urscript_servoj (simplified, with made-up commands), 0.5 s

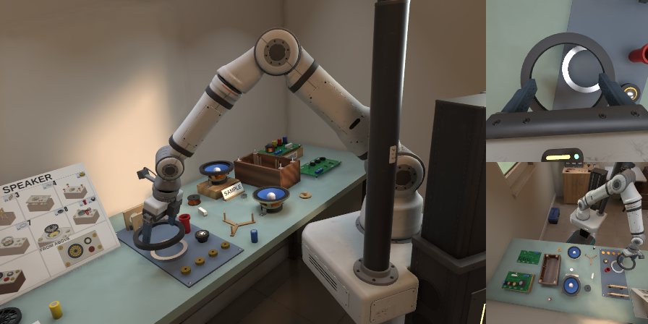R joints -69 37 100 -19 26 -140, 313 569 911, 24 24 -94, 70 -72 -1, 96. Torso joints 501. Base. Camera -571 571 1394, 90 -27 -33, -31 -95 -8
servoj([-1.2017, 0.6513, 1.7422, -0.3248, 0.4456, -2.4368])
rq_move(33)
set_torso([0.501])
set_base([0.000, 0.000, 0.0000])

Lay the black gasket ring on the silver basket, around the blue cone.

servoj([-1.0481, 0.5144, 2.0125, -0.4669, 0.3278, -2.2708])
rq_move(27)
